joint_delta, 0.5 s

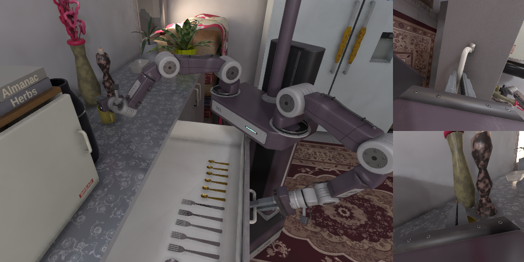R joints 13 72 67 -104 67 140, 580 -541 321, 23 -96 -15, -97 -23 1, 2. L joints 85 88 116 66 46 -116, 238 237 76, 60 -62 -50, 35 -36 86, 13. Torso joints 681. Camera 736 564 819, -46 -68 -57, -83 56 1

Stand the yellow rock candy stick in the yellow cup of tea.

R499511493499500504498 L498500500504501497487
